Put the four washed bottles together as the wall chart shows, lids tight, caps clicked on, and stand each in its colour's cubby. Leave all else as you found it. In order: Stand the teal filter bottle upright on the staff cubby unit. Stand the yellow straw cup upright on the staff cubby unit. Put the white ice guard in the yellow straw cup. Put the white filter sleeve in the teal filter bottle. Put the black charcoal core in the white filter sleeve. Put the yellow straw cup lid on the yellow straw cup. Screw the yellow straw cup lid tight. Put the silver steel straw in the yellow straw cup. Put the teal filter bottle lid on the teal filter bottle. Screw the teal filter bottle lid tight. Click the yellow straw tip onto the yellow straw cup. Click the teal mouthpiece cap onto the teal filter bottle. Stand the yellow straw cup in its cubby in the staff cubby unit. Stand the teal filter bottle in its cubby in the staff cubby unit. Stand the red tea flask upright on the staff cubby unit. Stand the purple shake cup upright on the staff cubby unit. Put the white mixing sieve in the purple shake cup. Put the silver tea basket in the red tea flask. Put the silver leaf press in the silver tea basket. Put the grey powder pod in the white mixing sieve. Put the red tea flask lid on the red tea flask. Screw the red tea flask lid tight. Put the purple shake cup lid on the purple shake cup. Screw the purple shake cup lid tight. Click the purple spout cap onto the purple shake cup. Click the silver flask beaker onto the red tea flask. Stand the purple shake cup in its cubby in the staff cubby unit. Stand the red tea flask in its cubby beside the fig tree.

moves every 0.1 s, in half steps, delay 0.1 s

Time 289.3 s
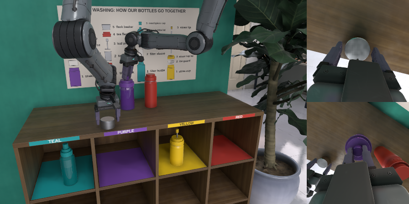C519 R462572558479597515558500582026e549520503 L445610496490597524592500540083e447511405

L500502500500500500460
hold
hold
L500500500500500500460
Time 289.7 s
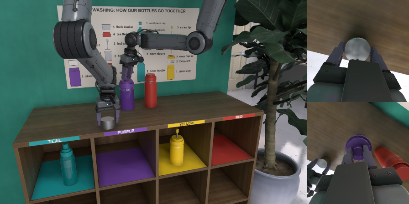C519 R462572558479597515558500582039e549520503 L445611496490597524592500540065e448511406

L500500500500500500490
L500500500500500500490
R500496500 L500500500500500500490
R500476500500498500500
R502456499503490505500
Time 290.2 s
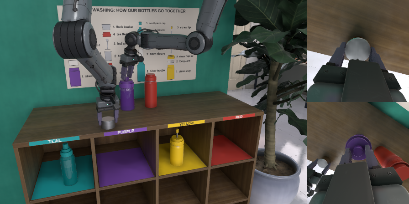C519 R462569558478597515557500582039e549520502 L445611496490597524592500540065e448511406

R509452496513464520500
R519460493522440533540
R533470486528430535540e544514446
R543478479535428531540e564512464
